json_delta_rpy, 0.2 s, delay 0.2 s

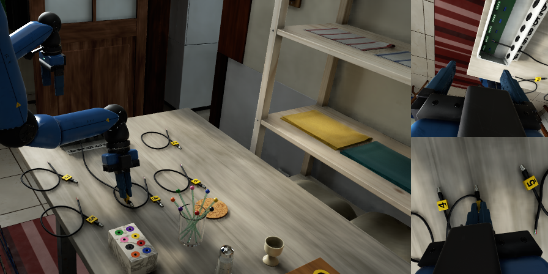R 430 -215 37, -6 -42 -91, -99 13 0, 6. L 444 300 182, 0 0 -100, 0 -100 0, 94. Camera -159 -1146 790, 61 65 -45, 76 -64 10

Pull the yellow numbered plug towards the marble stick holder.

{"right": {"position": {"x": -5.5, "y": -31.3, "z": 2.9}, "grip": 0.00}}
